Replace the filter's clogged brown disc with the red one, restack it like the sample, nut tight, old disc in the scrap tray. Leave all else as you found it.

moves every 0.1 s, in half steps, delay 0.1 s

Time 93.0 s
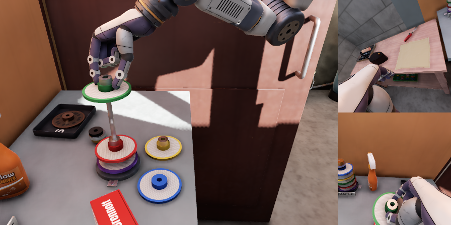C532 R470550360480589460408498540015t515526624i515567625m507545562r490543556l478542551e566535416 L563549245500600500584500554096t515512623i521394624m504394625r487393622l472396602e660534262

R500510500t501515496i502487496
R500512500t501516496i502486496
R500512500
R500512500t501517495i502484495
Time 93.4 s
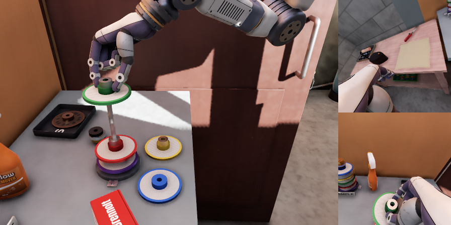C532 R470551360480589460408498540015t515526624i515567625m507545563r490543556l478542551e567535416 L563549245500600500584500554096t515512623i521394624m504394625r487393622l472396602e660534262

R500512500t501518495i502483495
R500512500
R500512500t502519495
R500512500t502518495
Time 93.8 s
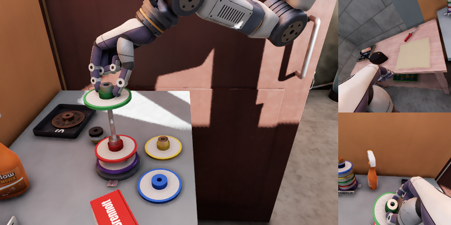C532 R470554360480589460408498540015t515526624i515567625m507545562r490543556l478542551e568536416 L563549245500600500584500554096t515512623i521394624m504394625r487393622l472396602e660534262

R500512500
Rt502517495
hold
hold
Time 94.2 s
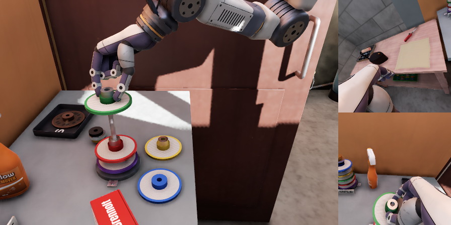C532 R470556360480589460408498540015t515526624i515567625m507545562r490543556l478542551e569536416 L563549245500600500584500554096t515512623i521394624m504394625r487393622l472396602e660534262

R500514500
R500530500t501518495
R502550500
R500564500e514504500
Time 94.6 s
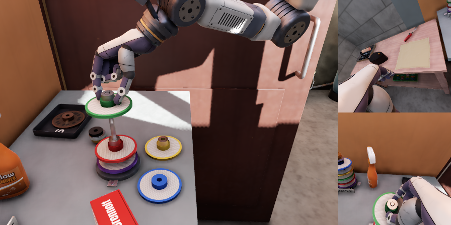C532 R470559360480589460408498540015t515526624i515567625m507545562r490543556l478542551e570536415 L563549245500600500584500554096t515512623i521394624m504394625r487393622l472396602e660534262

R500576500
R500576502
R502560500500498500500
R502536500t501514497i502487497
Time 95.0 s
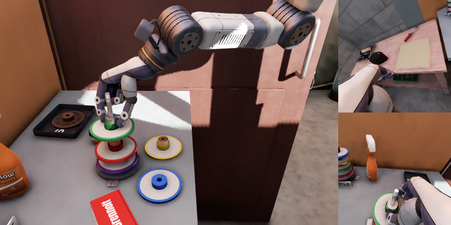C532 R470574360480589460408498540015t515526624i515567625m507545562r490543556l478542551e573537414 L563549245500600500584500554096t515512623i521394624m504394625r487393622l472396602e660535262

R500516500t500505499i501496499
R500504500500502500500t500499500i500501500
R500498500t500497500i500503500
Rt500495500i500504500
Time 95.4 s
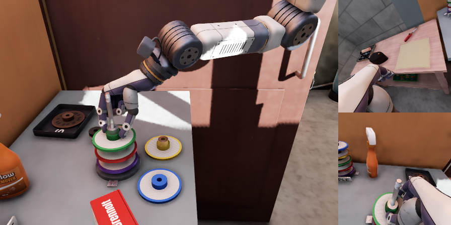C532 R470578360480589460408498539016t515525624i515569625m507545563r490543556l478542551e574538413 L564549245500600500584500554096t515512623i521394624m504394625r487393622l472396602e660535262

Rt500491500i500508500m500499505r500498504l501498503
Rt500493500i500506500m500499506r500499503l500499503
Rt500496500m500500506r500498507l500499504
Rm500500506r500499504l500499502
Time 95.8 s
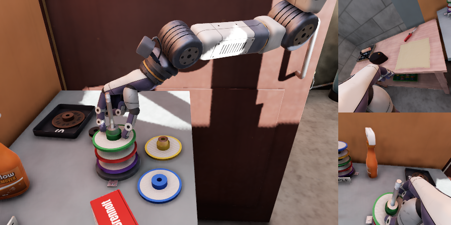C532 R470578360480589460408498540027t515518624i515576625m507544566r490542558l478541553e574538413 L563549245500600500584500554096t515512623i521394624m504394625r487393622l472396602e660535262

R500490500m500500506r500500504l501498504
R502472502r500500502l501499504
R506464512r500500502
R512472528r500500502l500500502
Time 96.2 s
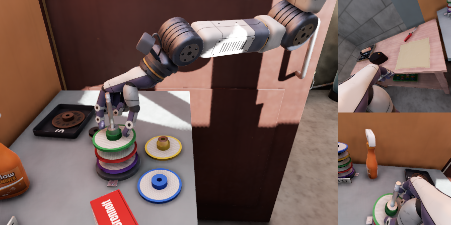C532 R470576360480589460408498540028t515517624i515577625m507544573r490541563l479539558e574538414 L563549245500600500584500554096t515512623i521394624m504394625r487393622l472396602e660535262

R524484546r500500502
R536494558500498500500r500499501e536482560
R550498556500494500500r500499501
R566500541500490498500
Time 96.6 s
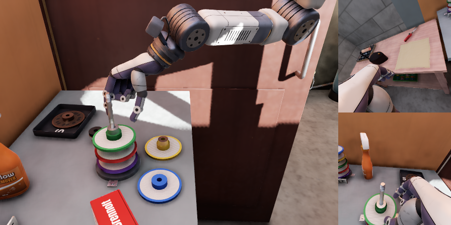C532 R473572366480589460408498540029t515517624i515577625m507544574r490541565l479539559e578536422 L563549245500600500584500554096t515512623i521394624m504394625r487393622l472396602e660535262

R576510523502484498500
R582530513502480498500
R568554509502478496500
R544576506502478496500
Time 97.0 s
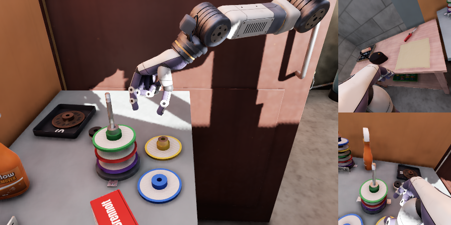C532 R487573374484590459405498532029t515517624i515577625m507544574r490540566l479539559e589531433 L564549245500600500584500554096t515512623i521394624m504394625r487393622l472396602e660535262

R520580504502480498500
R506568502500486498500e482492514
R500542500500492498500
R500518500
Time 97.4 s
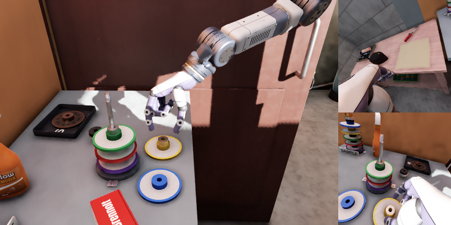C532 R496589375492590458401500517029t515517624i515577625m507544574r490540566l479539559e591528437 L563549245500600500584500554096t515512623i521394624m504394625r487393622l472396602e660535262

hold
hold
hold
R500518500t500501500i500499500
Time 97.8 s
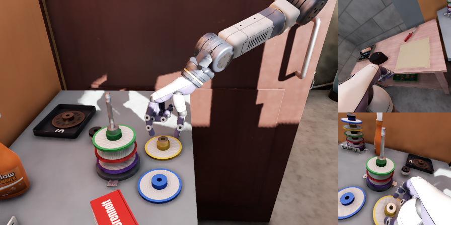C532 R496591375493591458401500516029t515517624i515577625m507544574r490540566l479539559e589528438 L564549245500600500584500554096t515512623i521394624m504394625r487393622l472396602e660535262

R500534500t501507499i501493499m500500499r500500499l500500499
R500536500500498500500t500501500i500499500m500500501r499500500l501500500
R500526500t501509499i501491499m500500499r500500499l500500499
R500514500t500503500i500497500m500500501r500500501l500500501
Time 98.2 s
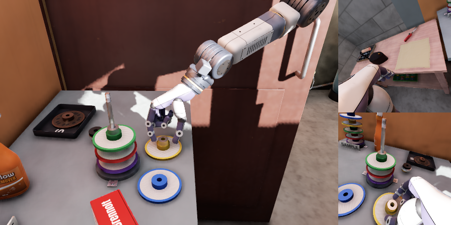C532 R496596375494591458401500515023t515521624i515573625m507544574r490540566l479539559e589529436 L563549245500600500584500554096t515512623i521394624m504394625r487393622l472396602e660535262

R500506500500502500500i500496500
Rt500502501i500503501
hold
Rt500503500
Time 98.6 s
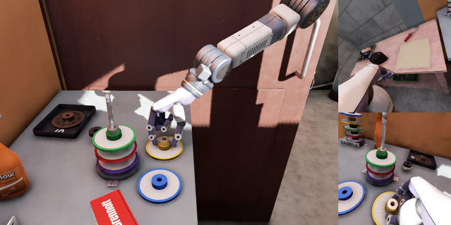C532 R496598375494591458401500516018t515524624i515570625m507544574r490540566l478539560e589529435 L563549245500600500584500554096t515512623i521394624m504394625r487393622l472396602e660535262

Rt500513497i501485497m500500499r500500499l501500499
Rt502529490i504468489m500500497r500500497l501500497
Rt505539482i507458480
R500494500t504535485i506465484m500500497r500500497
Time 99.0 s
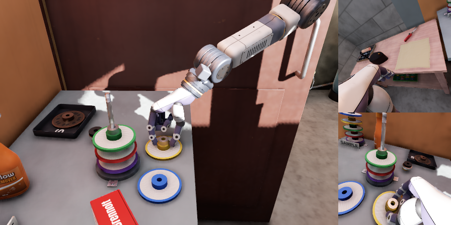C532 R496598375494591458401500516014t515527624i515569625m507544573r490540565l479539559e589529435 L563549245500600500584500554096t515512623i521394624m504394625r487393622l472396602e660535262

R500484500t504532487i506468486m500500497r500500497l501500497
R500466500500502500500t503529489i505471489m500500497r500500497
R500444500500504500500t502524492i504475492m500500497r500500497
R500418500500506500500t501519494i503480494m500500497r500500497l500500498
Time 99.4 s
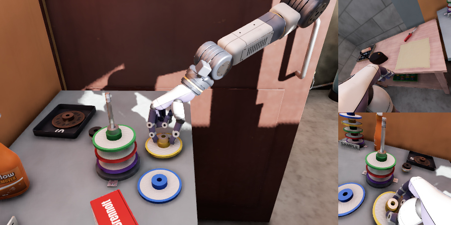C532 R496595375493591458401500516013t515528624i515568625m507544569r490540562l479539555e590529436 L563549245500600500584500554096t515512623i521394624m504394625r487393622l472396602e660535262

R502400500500508500500t501515496i502483496m500500497l500500498
R502392500500510500500t501512497i503486497m500500497r500501497l500500498e504488516
R500388500500510500500t500510497i502488497m500500497l500501498e496490514
R494390496500512500500t500509498i501490498e482494508
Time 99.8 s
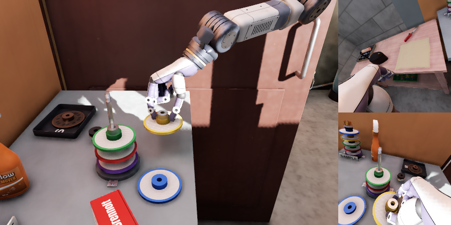C532 R496576375491591459402500522014t515527624i515568626m507544566r490540559l479539553e592527439 L563549245500600500584500554096t515512623i521394624m504394625r487393622l472396602e660535262

R484394490500512500500m500501498r499501499
R466402478500512500500t502514497i502487497l500501499
R444422466500512500500t502515496i502486496r500501499
R424446453500512500500r500502499l500501499
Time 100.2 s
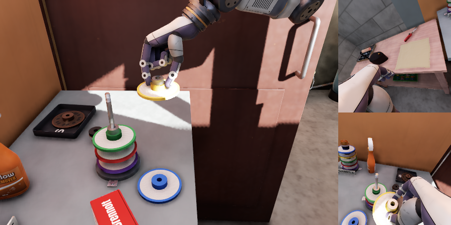C532 R493554373487591460405500530015t515526624i515568626m507545563r490541557l479540552e585527438 L564549245500600500584500554096t515512623i521394624m504394625r487393622l472396602e660534262

R412472447500512500500t501512497i502487497
R418488449500510500500e414514435
R434498459500508500500t501515496i502485496l500501500e434506449
R458506476
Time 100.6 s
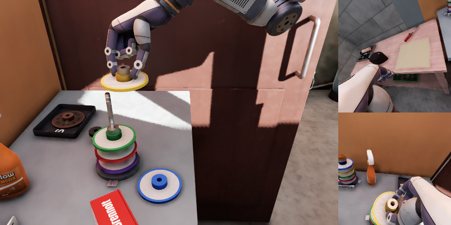C532 R478547364484591461407500537015t515527624i515568626m507545563r490543556l478541551e567532425 L563549245500600500584500554096t515512623i521394624m504394625r487393622l472396602e660535262

R480514488
R494516496t501514496i502486496
hold
hold
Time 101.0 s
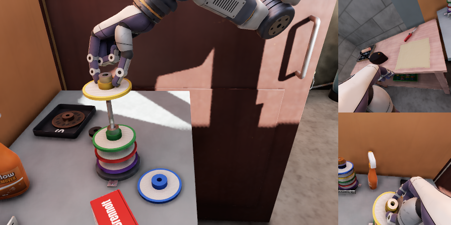C532 R470549360484591461408500539015t515527624i515568626m507545563r490543556l478542551e562532420 L563549245500600500584500554096t515512623i521394624m504394625r487393622l472396602e660535262

R500500500500502500500t501516496i502485496
Rt501518495i502483495
hold
hold
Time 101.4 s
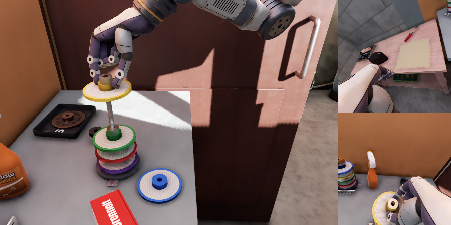C532 R470550360483591461408500540015t515527624i515568625m507545563r490543556l478542551e562532420 L563549245500600500584500554096t515512623i521394624m504394625r487393622l472396602e660535262

R498500500498500500500i503483495
hold
R498502502498500502500
R500504502
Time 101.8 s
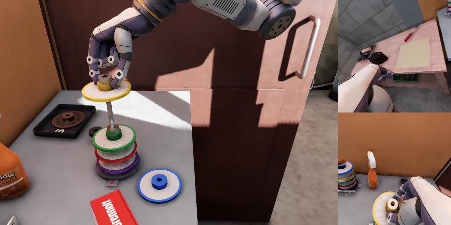C532 R470550359483590461408500540015t515527624i515568625m507545563r490543556l478542551e562532420 L563549245500600500584500554096t515512623i521394624m504394625r487393622l472396602e660535262

R502506500
R500508498
R500512500
R500512500
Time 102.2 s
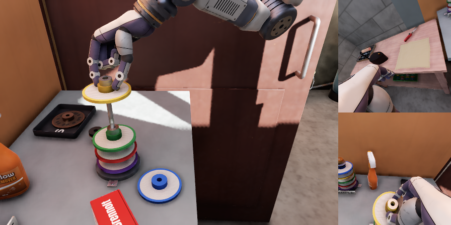C532 R470551360482590460408500540015t515527624i515568625m507545563r490543556l478542551e563533420 L564549245500600500584500554096t515512623i521394624m504394625r487393622l472396602e660535262

R500512500
R500512500
R500512500
R502512500
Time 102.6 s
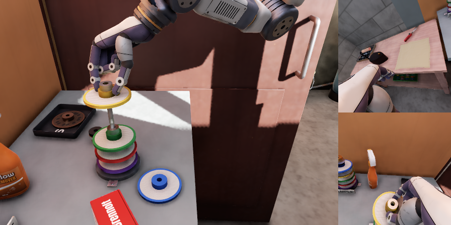C532 R470553360482590460408500540015t515527624i515568625m507545563r490543556l478542551e564533420 L563549245500600500584500554096t515512623i521394624m504394625r487393622l472396602e660535262

R502512500
R500510500
R500506500
hold
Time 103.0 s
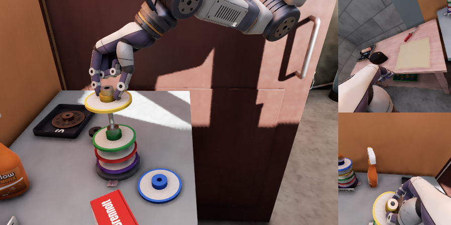C532 R470556359482590460408500540015t515527624i515568625m507545563r490543556l478542551e565533420 L563549245500600500584500554096t515512623i521394624m504394625r487393622l472396602e660535262

Rt502519495
hold
hold
R500510500t502517495
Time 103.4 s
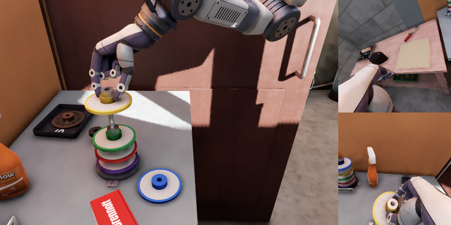C532 R470556360482590460408500540015t515527624i515568625m507545563r490543556l478542551e565533420 L563549245500600500584500554096t515512623i521394624m504394625r487393622l472396602e660535262

R500524500
R500536500
R500542500
R500548500
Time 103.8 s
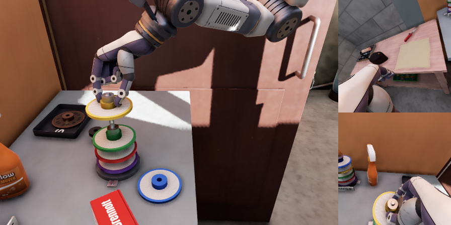C532 R470559360482590460408500540015t515527624i515568625m507545563r490543556l478542551e566534419 L563549245500600500584500554096t515512623i521394624m504394625r487393622l472396602e660535262

R500550500
R500538500500498500500
R502526500t502513497i502488497
Rt500504499i500496499
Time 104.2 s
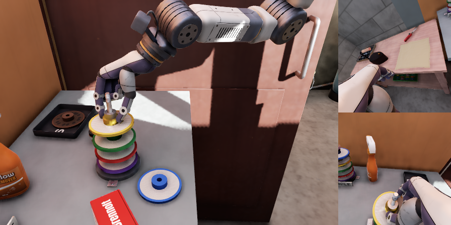C532 R470570359483590460408500540015t515527624i515568625m507545563r490543556l478542551e569535418 L563549245500600500584500554096t515512623i521394624m504394625r487393622l472396602e660535262

R500502500500502500500t500499500i500501500
R500498500t500497500i500503500e496498504
Rt500495500i501505500
Rt500491500i500508500m500499505r500498503l501498503
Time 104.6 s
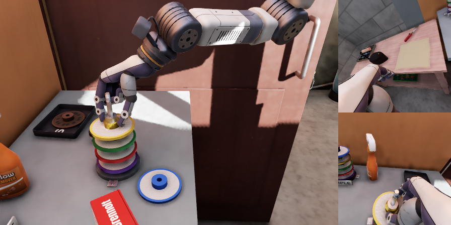C532 R470571359483590460408500540018t515525624i515570626m507545563r490543556l478542551e569535418 L564549245500600500584500554096t515512623i521394624m504394625r487393622l472396602e660535262

Rt500493500i500505500m500499506r500498506l500499503
Rm500500506r500499504l501498506
Rt500499500m499500506r500500503l500499503
R500484500m499500505r500500502l500500502
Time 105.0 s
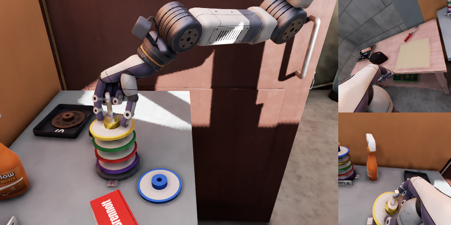C532 R470571359483590460408500540028t515517624i515577626m507544568r490541561l478541554e569535419 L563549245500600500584500554096t515512623i521394624m504394625r487393622l472396602e660535262

R500458500m500499504l501499503
R500428500r500500502l501499503
R500406500m500500501r500500502
R500410500r500500502
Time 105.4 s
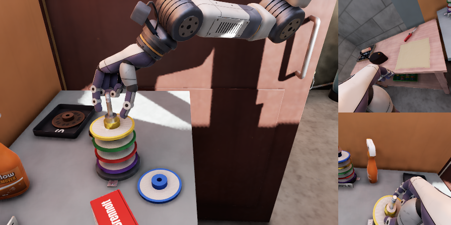C532 R470563360482590460408500540028t515517624i515577625m506543574r490541563l479539558e567534419 L563549245500600500584500554096t515512623i521394624m504394625r487393622l472396602e660535262

R500432500r500500502l500500501
R510462494502496498500e482492508
R524484484506490498500r500499501
R542500470510484496500
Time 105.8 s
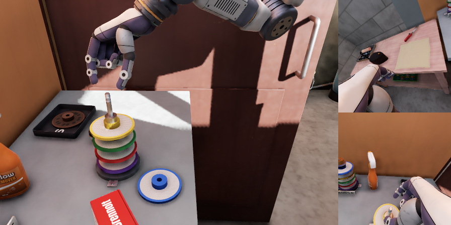C532 R470550360483590460408500540028t515517624i515577625m506544574r490541565l479539559e563533420 L564549245500600500584500554096t515512623i521394624m504394625r487393622l472396602e660535262

R560514456516476494500
R570524451520470494500
R568536453520466496500
R556550458520466498500
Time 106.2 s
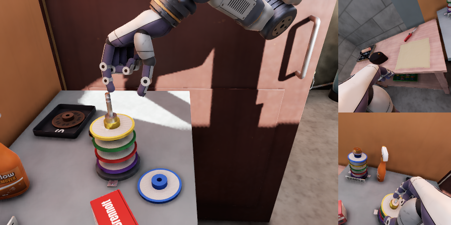C532 R482551352491594468403499524028t515517624i515577626m506544574r490540566l479539560e563533421 L564549245500600500584500554096t515512623i521394624m504394625r487393622l472396602e660535262

R546564464522466498500
R534578474522468500500e498494508
R524590480522466500500
R516600486520466502500
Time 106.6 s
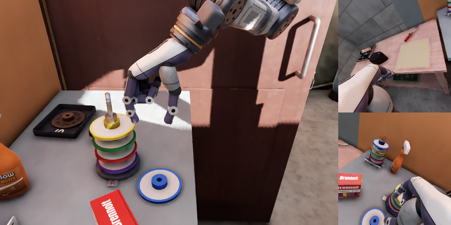C532 R492564345498598482400498501028t515517624i515577625m506544574r490540566l479539560e564532422 L563549245500600500584500554096t515512623i521394624m504394625r487393622l472396602e660535262

R508608490520468504500
R504600496518472504500
R500576498514478504500
R500548498508486502500
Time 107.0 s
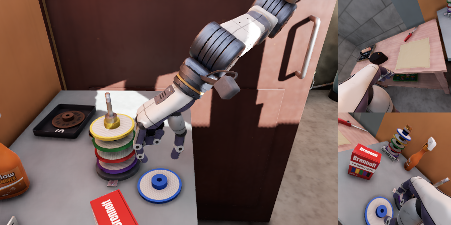C532 R495584343499600496402498478028t515517624i515577626m506544574r490540566l479539560e563532422 L563549245500600500584500554096t515512623i521394624m504394625r487393622l472396602e660535262

R500522498
hold
hold
hold
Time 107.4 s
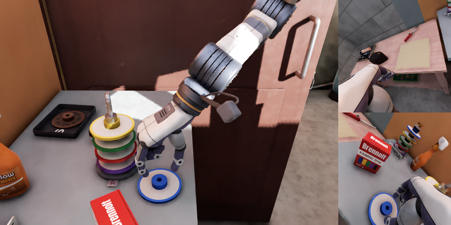C532 R495591343498600499404498472028t515517624i515577626m506544574r490540566l479539560e563532421 L563549245500600500584500554096t515512623i521394624m504394625r487393622l472396602e660535262

Rt500499500i500501500m500500501
Rt500493501i501509501m500501511
Rt500483501i504519501m499512533
Rt500475499i506522500m499541547
Rt500477498i506520498m500555540
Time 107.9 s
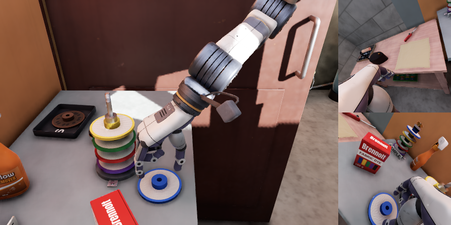C532 R495591343498600499404498472039t515510625i516585627m506544587r490540566l479539560e563532421 L563549245500600500584500554096t515512623i521394624m504394625r487393622l472396602e660535262

Ri505512498m501550519
Rm501528503
Rm501512499
hold
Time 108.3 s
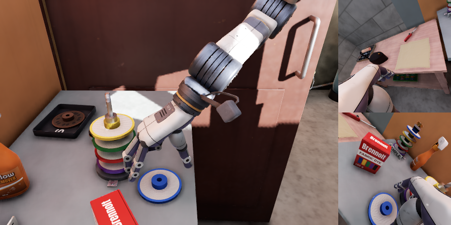C532 R495591343498600499404498472096t515488623i523604625m506603626r490540566l479539560e563532421 L563549245500600500584500554096t515512623i521394624m504394625r487393622l472396602e660535262

hold
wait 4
R500502500t500514502i500491501m500491500
R500506500t500517502i500488501m500488500
R500508500t500515501i500490500m500489500
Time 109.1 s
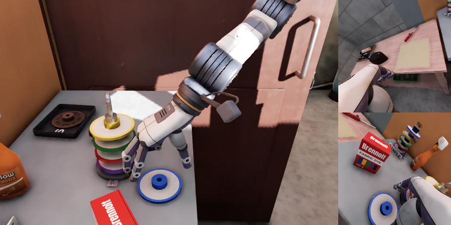C532 R495591343498600499404498472091t515494624i523598627m506602626r490540566l479539560e563532421 L563549245500600500584500554096t515512623i521394624m504394625r487393622l472396602e660535262

R500508500t500510500m500489500
R500508500t500509500i500495499m500488500
R500506500t500512500i500491500m500488500
R500506500t500511500i500490500m500488500
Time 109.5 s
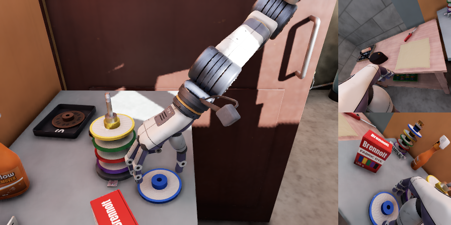C532 R495593343498600499404498472064t515509625i523589626m506587626r490540566l479539560e563533421 L563549245500600500584500554096t515512623i521394624m504394625r487393622l472396602e660535262

R500506500i500490500m500493500
R500508500t500502500i500491500m500494500
R500508500t500502500i500495500m500496500
R500508500t500502499i500499499m500497499
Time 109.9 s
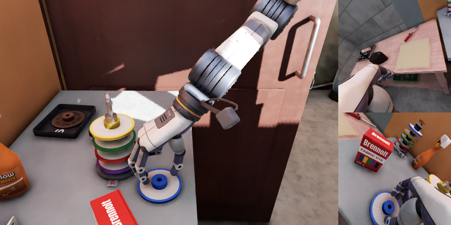C532 R495594343498600499404498472044t515518625i523577626m506577626r490540566l479539560e564533420 L563549245500600500584500554096t515512623i521394624m504394625r487393622l472396602e660535262

R500508500t501512498i500495499m500493498r500500498l500501498
R500514500t500501500i500498500m500499500r500500501l501500500
R500518500500498500500t500503500i500495500m500496500r500500501e496498500
R498514500t499501501i500496500m500497501l500500501e494498502
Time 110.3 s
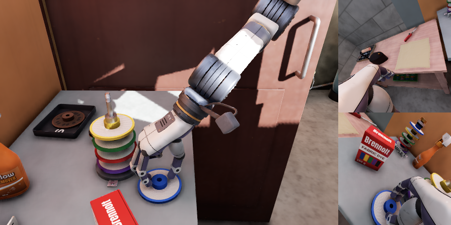C532 R495596343498600499404498472034t515524624i523573625m506572625r490540565l479539559e564533420 L563549245500600500584500554096t515512623i521394624m504394625r487393622l472396602e660535262

R498506502500502500500i500495500m500495500
Rt500504500i500495500m500495500
Rt500504500i500496500m500495500
Rt501508498i500497499m500497499
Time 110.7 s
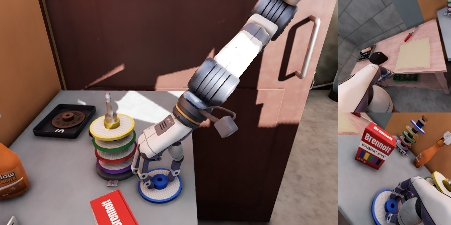C532 R494598343498600499404498473029t515525625i523569625m506568625r490540566l478539560e564533419 L563549245500600500584500554096t515512623i521394624m504394625r487393622l472396602e660535262

Rt502525492i499490497m500490496r500500498l501500498
Rt504537484i498483494m499484492r500500497
R500494500500498500500t503532487i498485495m499485493l501500497
R500482500t503530489i498484496r500500497
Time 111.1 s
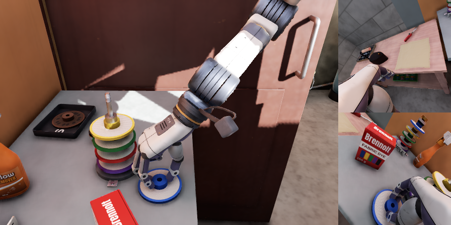C532 R495598343498600499404498473024t515528624i524568625m506567625r490540565l479539558e564533419 L563549245500600500584500554096t515512623i521394624m504394625r487393622l472396602e660535262

R500460500500490500500t503528489m500485494r500500497l500500497
R498434500500480500500t502527490i498486496m500486495r500500497
R500410500500470500500t502524492i498488496m500488496r500500497l500500498
R500392500500464500500t501521494i498490497m500490497r500500497l500501498
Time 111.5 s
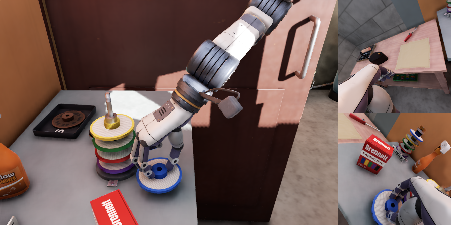C532 R494588343498600499407498464024t515528624i524567625m506567625r490540561l479539555e561531424 L564549245500600500584500554096t515512623i521394624m504394625r487393622l472396602e660535262

R500384500500460500500t501518495i499491498m500491497l500501498e436434558
R498382502500458500500t501517495r500501498l500501498
R492390504500458500500t501516495i499492498m500492497l500501498
R484402510500458498500t501515496r500501498
